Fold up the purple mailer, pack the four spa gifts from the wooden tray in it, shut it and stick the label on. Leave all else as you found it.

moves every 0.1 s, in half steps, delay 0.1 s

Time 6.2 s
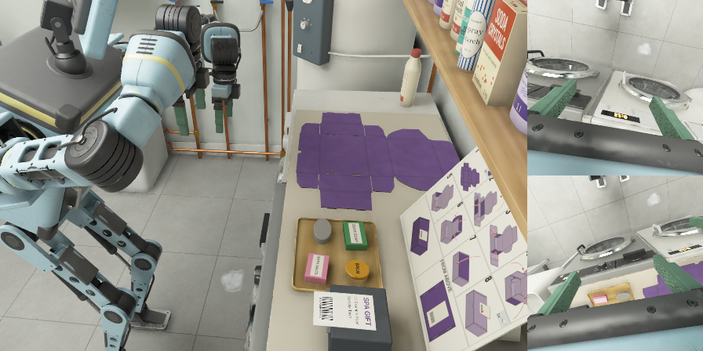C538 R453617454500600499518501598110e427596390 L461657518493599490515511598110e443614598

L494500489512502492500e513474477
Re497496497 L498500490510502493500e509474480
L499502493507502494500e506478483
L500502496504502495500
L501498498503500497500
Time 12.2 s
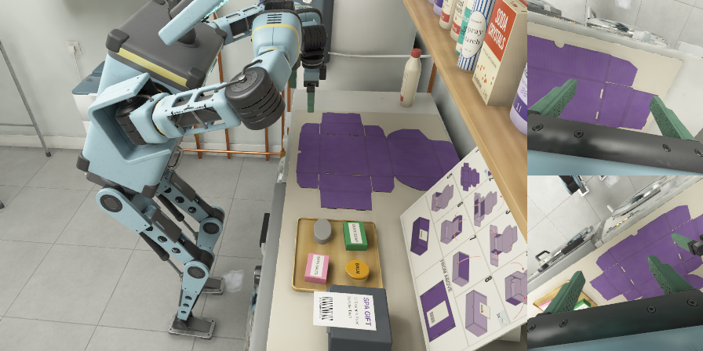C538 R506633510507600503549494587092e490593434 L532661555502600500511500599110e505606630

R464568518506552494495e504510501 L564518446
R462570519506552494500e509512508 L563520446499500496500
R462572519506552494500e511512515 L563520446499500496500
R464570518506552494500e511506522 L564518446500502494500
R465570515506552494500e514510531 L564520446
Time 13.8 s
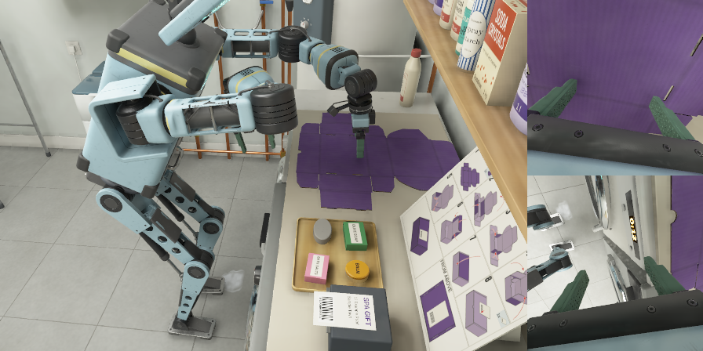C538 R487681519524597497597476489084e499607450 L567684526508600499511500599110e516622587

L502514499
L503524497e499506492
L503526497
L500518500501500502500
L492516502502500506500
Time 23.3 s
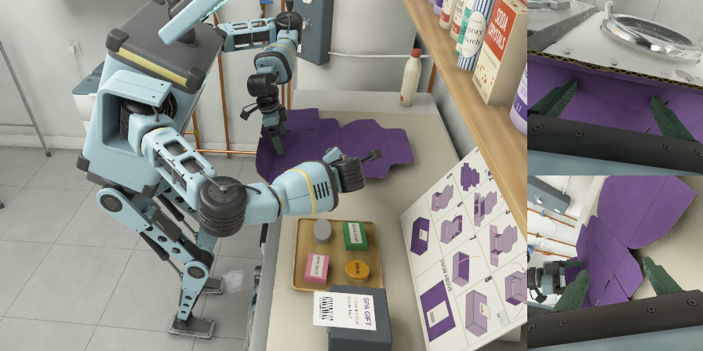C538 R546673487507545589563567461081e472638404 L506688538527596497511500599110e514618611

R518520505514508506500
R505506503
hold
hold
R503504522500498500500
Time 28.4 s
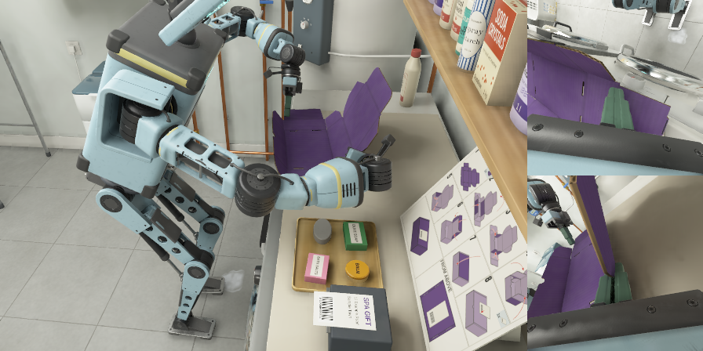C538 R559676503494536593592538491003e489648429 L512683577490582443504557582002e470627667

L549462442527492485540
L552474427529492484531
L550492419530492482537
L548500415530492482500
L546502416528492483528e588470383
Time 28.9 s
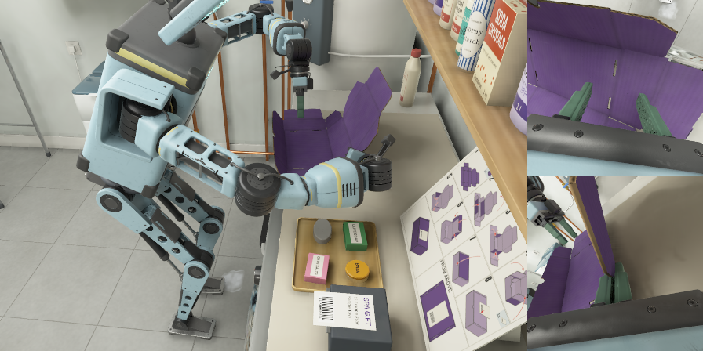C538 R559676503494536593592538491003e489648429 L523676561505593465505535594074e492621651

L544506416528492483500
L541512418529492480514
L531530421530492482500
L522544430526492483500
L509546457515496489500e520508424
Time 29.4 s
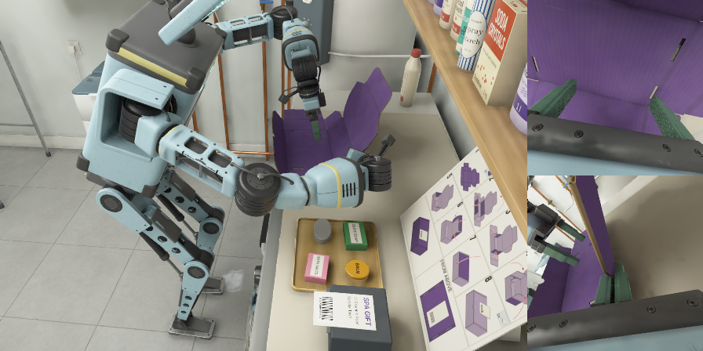C538 R559676503494536593592538491003e489648429 L535680539521597493500507600110e512615618

L502538487
L500528500500500500500
R498500501499498498518 L499522503
R492498502501488496500 L499520503
R487496504501478496512
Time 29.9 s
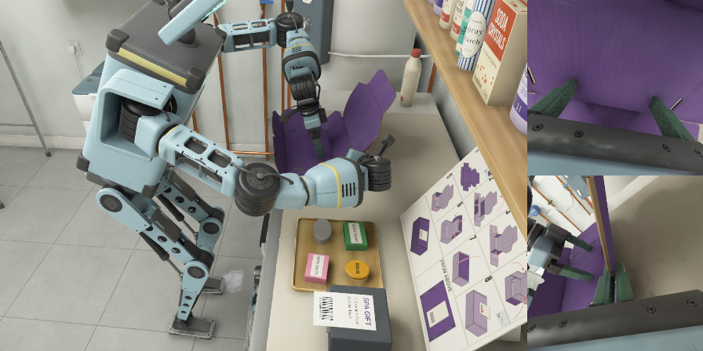C538 R558676503493536593592538492013e489648429 L536687533527596499498501600110e514618608

R480496511
R476500518499494498500
R472502517
R472502517
R477502514
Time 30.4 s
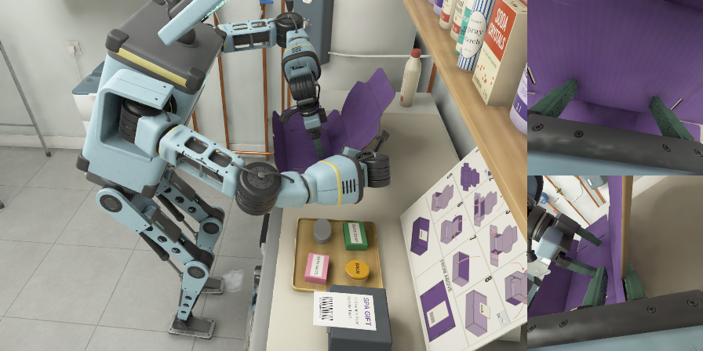C538 R553675506485537592594535501025e489648429 L536687533527596499498501600110e514618608

R482502510501498502485
R494504506
R506508504499498504500
R508506504
R505504503501500502500
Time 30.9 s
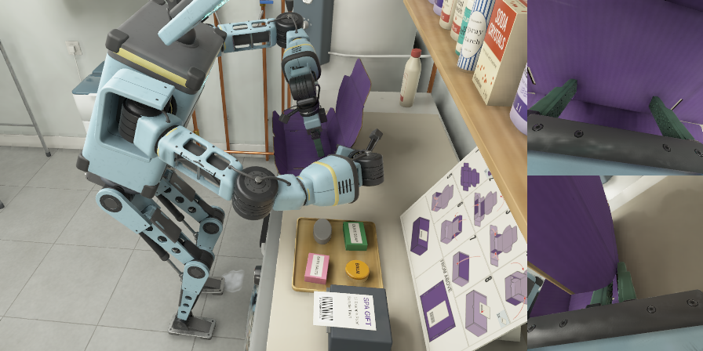C538 R550676508484536592593537501010e488649428 L536687533527596499498501600110e514618608

hold
R501500502500500500491
hold
hold
hold
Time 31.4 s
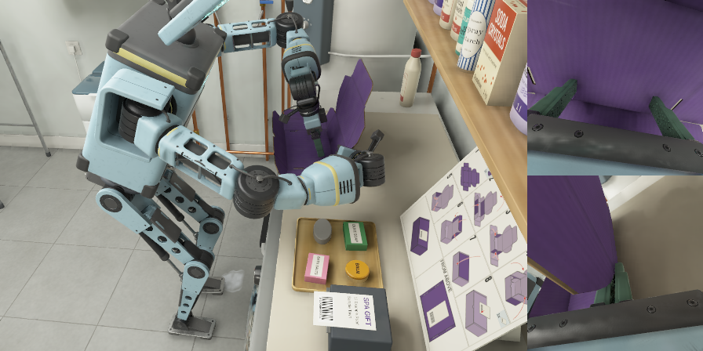C538 R550677508484536592593537501003e488649428 L536687533527596499498501600110e514618608

hold
hold
L499502503
L496484506501500502478
L490452528493502504500
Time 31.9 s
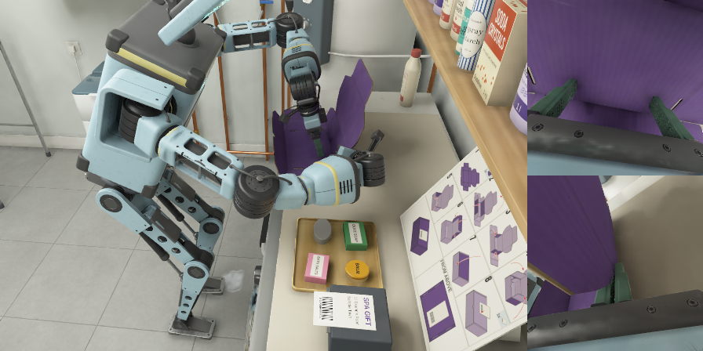C538 R550677508484536592593538502003e488649429 L536687533526596500498501600110e514618608

L487428557484502509462
R506500498499502498500 L483446583475504514500e454486630
R511502494500504500500 L483478598470508518468e437510642
R518502490500508500500 L496494604468512519500e423526638
R524502488499512498500 L508498603468514519469
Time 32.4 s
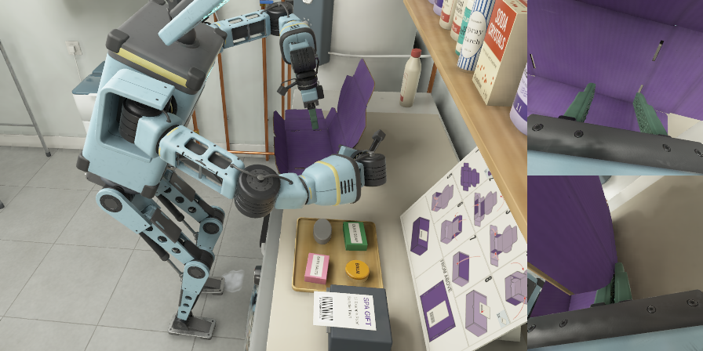C538 R552676508484536592592538501003e488649429 L532675549517597482501518598051e505615633

R527502487499512498500 L512500603471514520500
R527502487499512498500 L508502603471514520472
R520500491501510496500 L481510590469512521500
R512502492499506498500 L448520573471508520500
R505500496499502498500 L419532541476506516500
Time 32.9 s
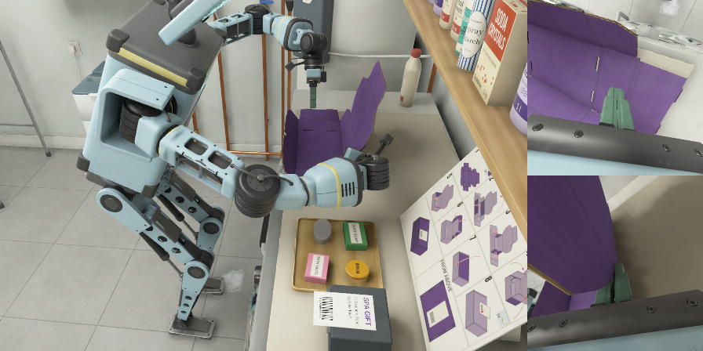C538 R558676505494536593592538491003e488649429 L533675577497588453507547588000e483624659

L405542512483504512500
L421540490492502507500
L447530479
L474518483
L490506495500500500500
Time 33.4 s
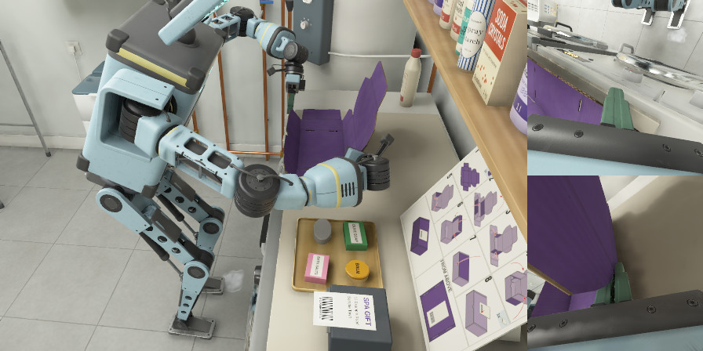C538 R558676505495536593592538491003e488648429 L513684580488581442505559581000e468628668

Le500494500
hold
L502500499
L503500495
L504498473
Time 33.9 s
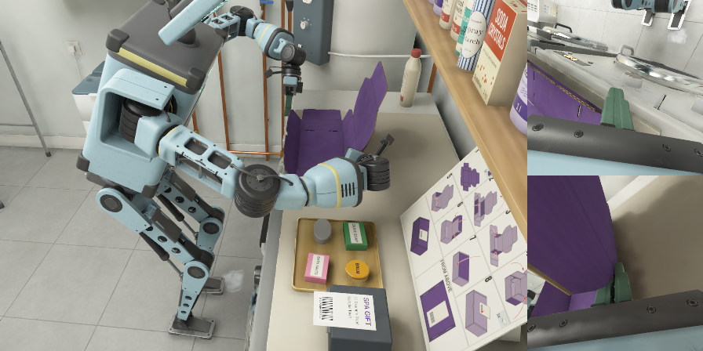C538 R558676505494536593592538491003e488648429 L511685579488581442504559581000e468627668

L511494455
L524486465499500498500
L540476487499498496500
L549468490499498492500
L552464479500500485500e530484482
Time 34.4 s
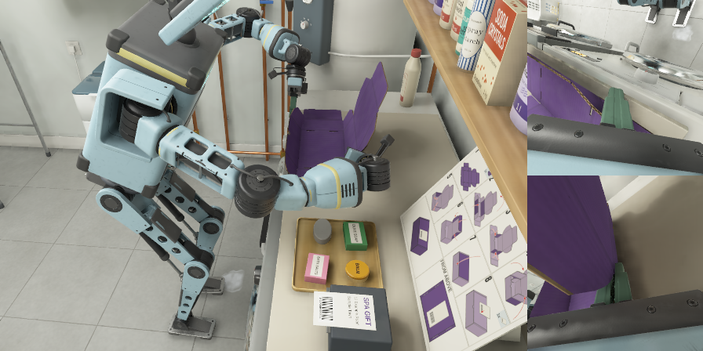C538 R559676504495536593592538490003e488649429 L517682572490581442505559581000e475628664

R500502500e501492497 L546466460499500484500
L535472447497500484500
L518482438497500484500
L502492434498500486500
L489502439498500486500
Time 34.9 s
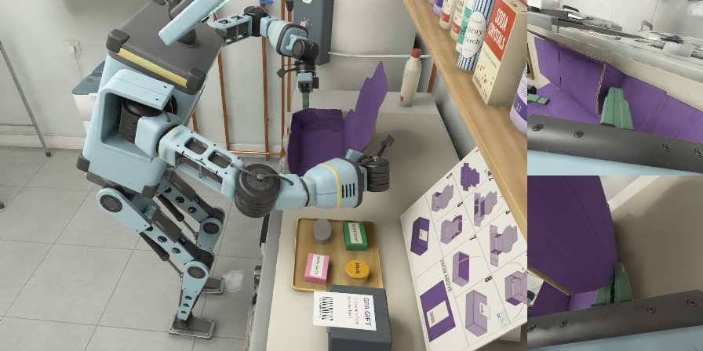C538 R559677504495536593592538491003e488648428 L527674561500581441513559580000e485625658

L479510448498500486500
L475516462
L477514476499500496500
L482512485
L487508494
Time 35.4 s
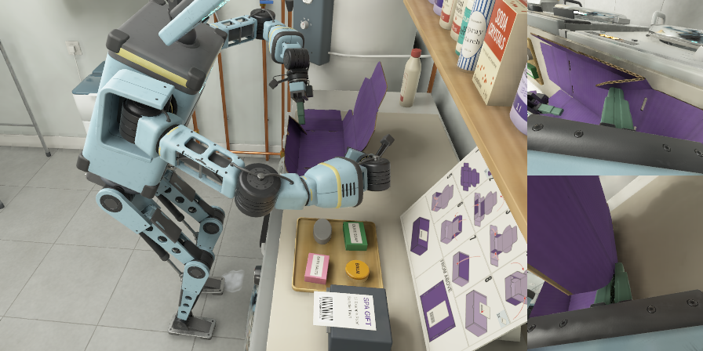C538 R558676504494536593592538491003e489648428 L522676549508580440518558579000e490626653

L507496510501500502500
L528484527501500504500
L532480548501500510500
L531488564500500513500e474490523
L544500572489502512500
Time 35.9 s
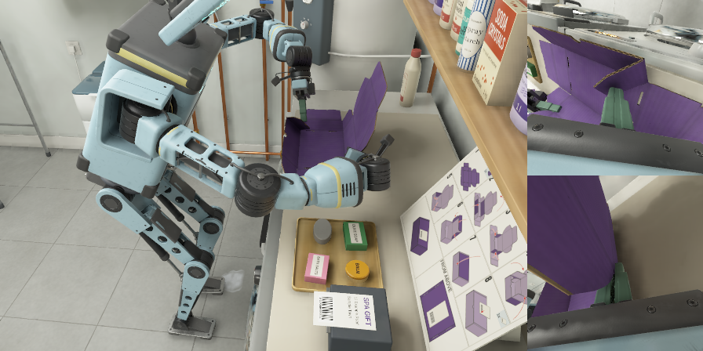C538 R558676504494536593592538491003e489648428 L525675553505580440516558580000e488626655

L563512572476502510500
L578518565473502509500
L585518555476502510500
L587514548477502514500
L589514543480500515500
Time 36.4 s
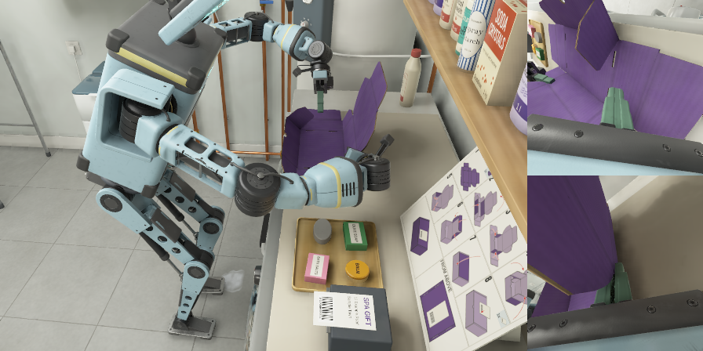C538 R558676505494536593592538491003e489647429 L543677572497568427511573568000e484631658

L595516526486500509500e555522442
L594518503490500503500e565518427
L577518465e561518422
L550520433e549516430
L506508446503498495500e513502483
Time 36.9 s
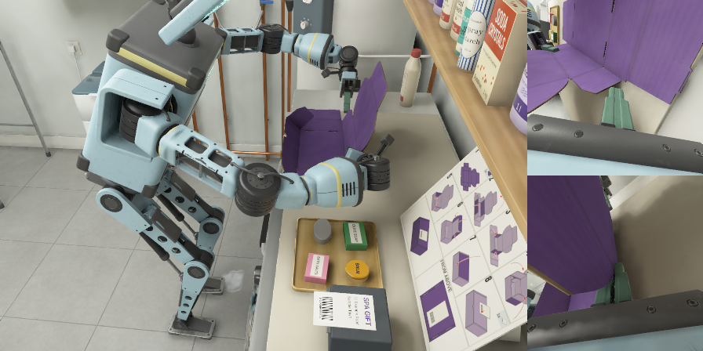C538 R558676505494536593592538491003e489647429 L566681575491557418506582557000e498638641

L467488477503498491500
L446476494507498483500
L439474488511500475500
L443476472514498472500
L450478455514498470500
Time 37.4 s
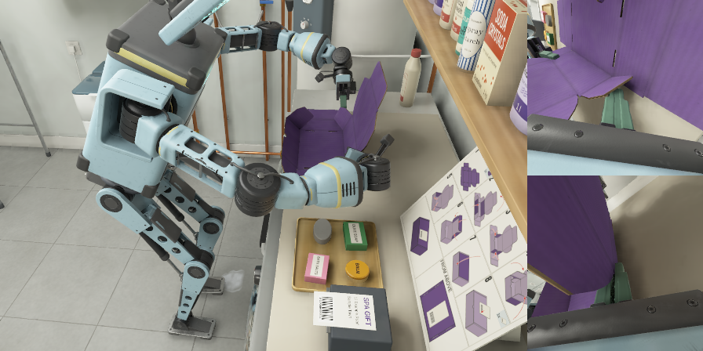C538 R558676505494536593592538491003e489648429 L559678567499562422515578561000e494635648

L463486443512498471500e495468510
L479494435512498473500e509472495
L497500438511496475500e522482478
L511506442509496476500e528488470
L521510455505498484500e529494467
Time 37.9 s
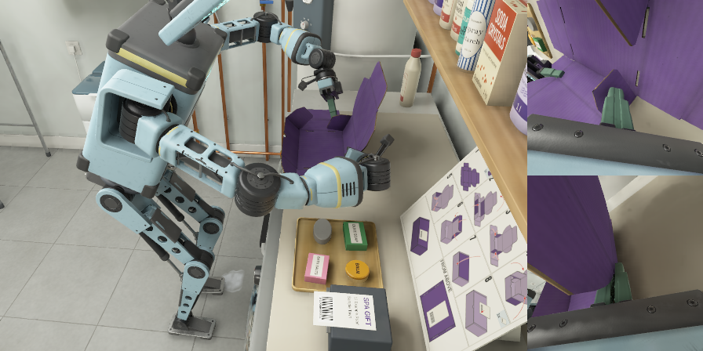C538 R558676504494536593592538491003e489647429 L551675552519569430531563571000e493628650

L525512467503498491500
L522510478
L515506489
L493498511499500503500
L471488534496502508500
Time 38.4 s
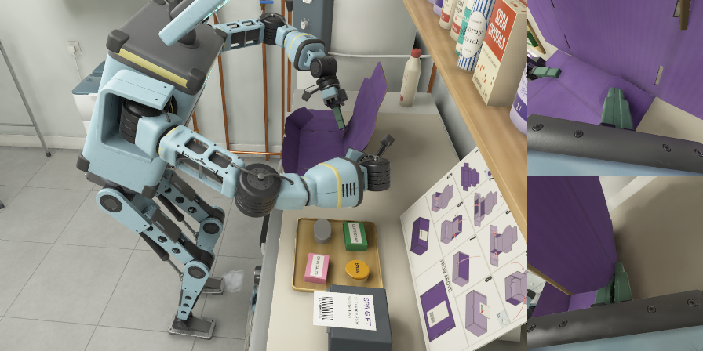C538 R558676504494536593592538491003e489648428 L556678544526569433535558573000e499627643

L470486558493504517500
L479488566491506524500
L489494545492504520500
L497498518
hold
